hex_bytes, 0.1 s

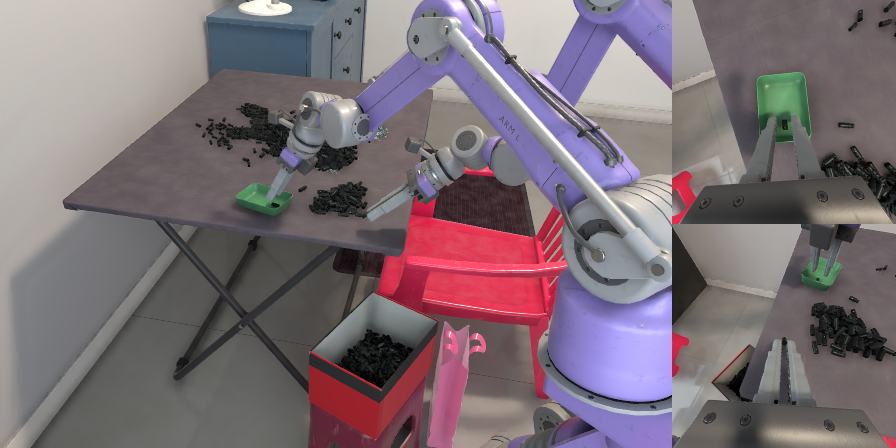R 99 623 1035, -76 65 1, 3 1 100, 7. L -112 626 1117, -42 88 22, 47 0 88, 21. Camera 1328, 2 53 85, 100 -3 0

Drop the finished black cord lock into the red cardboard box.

800800800800800800FFF7E17FF83B800800800BD3
